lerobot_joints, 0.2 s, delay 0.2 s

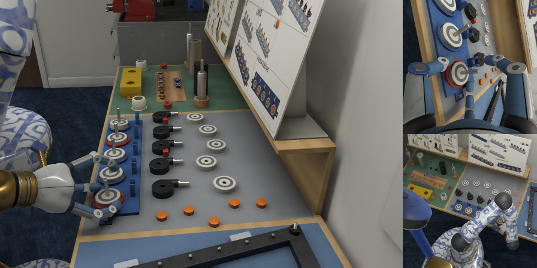R joints 30 53 -35 134 -89 -92 59, 381 -141 45, 73 53 -42, 68 -57 46, 67, tips 0 -42 146, 34 19 146, -37 21 147. Torso joints 503. Base. Camera 490 -719 479, 12 86 -49, 99 -13 1
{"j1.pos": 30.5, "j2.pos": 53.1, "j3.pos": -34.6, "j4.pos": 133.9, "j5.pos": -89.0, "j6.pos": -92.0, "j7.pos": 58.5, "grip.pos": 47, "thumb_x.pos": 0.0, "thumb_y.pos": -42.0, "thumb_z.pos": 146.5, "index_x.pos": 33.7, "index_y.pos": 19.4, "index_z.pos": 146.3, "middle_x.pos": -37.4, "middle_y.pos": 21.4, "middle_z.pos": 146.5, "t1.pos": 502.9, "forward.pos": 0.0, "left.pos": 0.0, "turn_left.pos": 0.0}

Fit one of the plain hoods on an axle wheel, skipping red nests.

{"j1.pos": 23.5, "j2.pos": 41.5, "j3.pos": -41.1, "j4.pos": 134.1, "j5.pos": -97.3, "j6.pos": -85.9, "j7.pos": 64.0, "grip.pos": 46, "thumb_x.pos": 0.0, "thumb_y.pos": -40.5, "thumb_z.pos": 147.1, "index_x.pos": 35.2, "index_y.pos": 20.9, "index_z.pos": 146.6, "middle_x.pos": -35.7, "middle_y.pos": 20.9, "middle_z.pos": 146.7, "t1.pos": 502.9, "forward.pos": 0.0, "left.pos": 0.0, "turn_left.pos": 0.0}
